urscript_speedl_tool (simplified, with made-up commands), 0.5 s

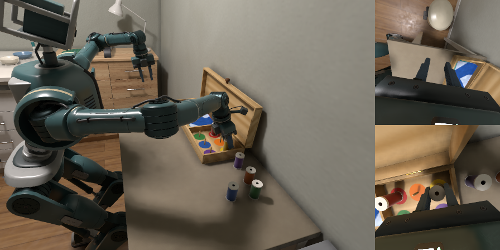R 192 505 730, 33 94 10, 31 -1 -95, 32. L -197 386 1128, 17 98 5, 94 -17 30, 36. Base. Camera 1354, 3 51 86, 100 -5 0

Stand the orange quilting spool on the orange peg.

right: speedl(in_tool([0.001, 0.000, -0.003, 0.00, 0.00, 0.00]), a=5)
right: rq_move(146)
left: speedl(in_tool([0.000, 0.000, 0.000, 0.00, 0.00, 0.00]), a=5)
left: rq_move(171)
set_base([0.000, 0.000, 0.000])
